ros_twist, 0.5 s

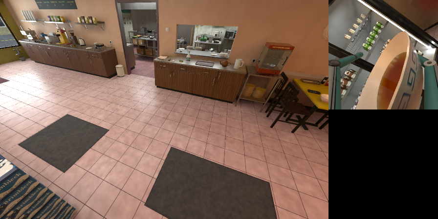R 692 -84 165, 98 -19 -6, -6 1 -100, 140, tips 0 -76 199, 66 38 199, -66 38 200. Base. Head -143 38. Camera -40 -59 982, -63 -47 -61, -60 80 1

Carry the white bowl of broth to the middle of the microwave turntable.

twist: {linear: {x: 0.000, y: 0.000, z: 0.000}, angular: {x: 0.00, y: 0.00, z: 0.00}}
gripper: {position: 0.125}
thumb: {thumb_x: 0.000, thumb_y: 0.000, thumb_z: 0.000}
index: {index_x: 0.001, index_y: -0.002, index_z: 0.001}
middle: {middle_x: 0.000, middle_y: 0.000, middle_z: 0.000}
cmd_vel: {linear: {x: -0.045, y: -0.004}, angular: {z: 0.011}}
head: {pan: 0.00, tilt: 0.00}
